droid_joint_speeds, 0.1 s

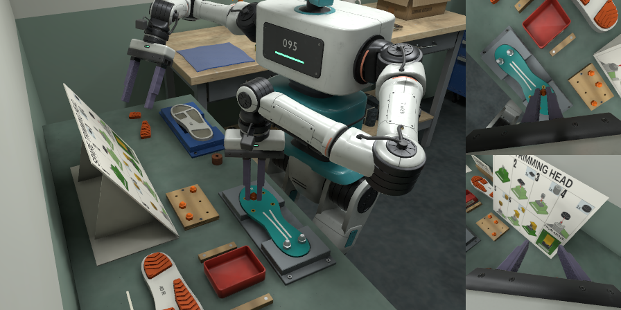R joints 46 88 -33 134 -98 69 28, 437 -301 193, 54 19 -82, 34 -94 0, 76. L joints 77 36 -78 120 -97 99 130, 365 119 83, 0 1 -100, 74 -68 -1, 16. Torso joints 379. Base. Camera 873 688 702, -51 -65 -55, -78 62 -1

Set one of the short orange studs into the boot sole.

[0.00, 0.00, 0.00, -0.01, 0.00, 0.00, 0.00, 0.40, -0.03, -0.01, -0.03, -0.02, -0.05, -0.03, -0.02, 1.00, 0.000, 0.000, 0.000, 0.00]
